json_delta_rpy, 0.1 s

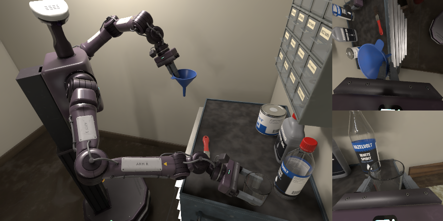R 495 -750 54, 61 -76 -23, -78 -63 0, 76. L 497 -209 267, 26 -38 -89, -50 73 -46, 8. Camera 117 -932 636, 32 75 -57, 89 -45 -9

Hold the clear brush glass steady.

{"right": {"grip": 0.60}, "left": {"grip": 0.05}}
